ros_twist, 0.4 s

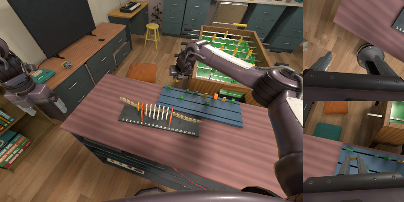R 723 -231 179, 53 -6 -85, -12 -99 0, 17. L 471 366 265, 0 0 -100, 0 -100 0, 110. Base. Head -7 50. Camera 134 -8 676, 64 -7 -77, -11 -99 0

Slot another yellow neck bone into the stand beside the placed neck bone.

right_twist: {linear: {x: -0.081, y: 0.145, z: 0.052}, angular: {x: -0.01, y: -0.01, z: 0.72}}
right_gripper: {position: 0.000}
left_twist: {linear: {x: 0.000, y: 0.001, z: 0.000}, angular: {x: 0.00, y: 0.00, z: 0.00}}
left_gripper: {position: 0.110}
cmd_vel: {linear: {x: 0.000, y: 0.000}, angular: {z: 0.000}}
head: {pan: 0.00, tilt: 0.00}
